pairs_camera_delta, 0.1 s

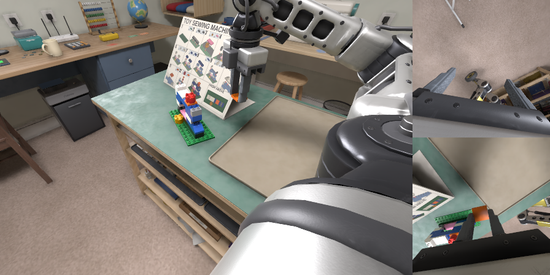R 84 -114 477, 0 74 67, 41 61 -68, 31. L -512 377 3, 0 74 67, -5 -67 74, 110. Base. Head -47 42. Camera 405, 0 -74 -67

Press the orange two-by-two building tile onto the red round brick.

R: position x=-55 y=-12 z=+2 rotation rx=-0.1 ry=-0.4 rz=-0.4 grip=-31 | L: position x=+0 y=+0 z=+0 | base forward=+0 left=+0 turn_left=+0.0
